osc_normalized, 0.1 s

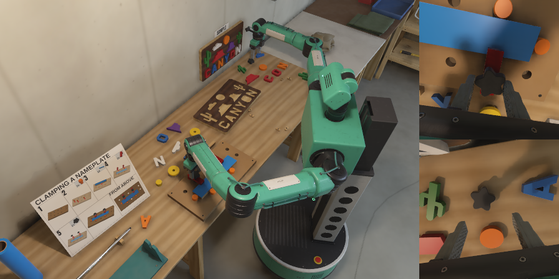R 398 -856 80, 1 1 -100, -48 -88 -1, 70. L 630 156 88, 2 0 -100, 50 87 1, 43. Base. Camera 428 1086 1397, 9 -66 -75, -99 -14 0

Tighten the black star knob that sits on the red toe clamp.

[0.000, 0.000, 0.000, 0.000, 0.000, 0.000, -0.26, 0.000, 0.000, 0.000, 0.007, 0.006, -0.323, 0.40, 0.000, 0.000, 0.000]
